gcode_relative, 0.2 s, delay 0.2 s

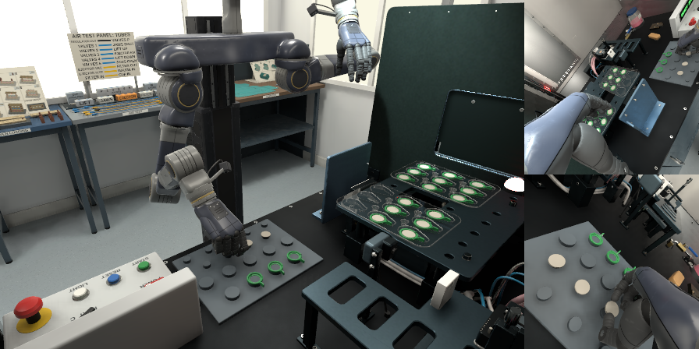R 411 -270 822, 0 0 -100, 97 25 0, 10, tips 18 28 107, 18 63 108, 7 44 71, -10 40 63, -21 39 57. L 310 212 1175, 0 0 -100, -89 47 0, 96, tips 15 12 123, 21 -106 124, 4 -106 125, -13 -107 122, -28 -104 102. Base. Camera 937 -563 1323, -72 54 -44, 60 80 0

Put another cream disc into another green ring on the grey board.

T1 G91 G1 X39.1 Y1.2 Z-0.2 A-0.1 B0.0 C3.3 S6.1
T1 M100 (middle) 0.0 0.0 -1.4
T1 M100 (ring) -0.4 0.4 -1.2
T1 M100 (little) -0.5 1.0 0.0
T2 G91 G1 X0.2 Y-0.5 Z0.0
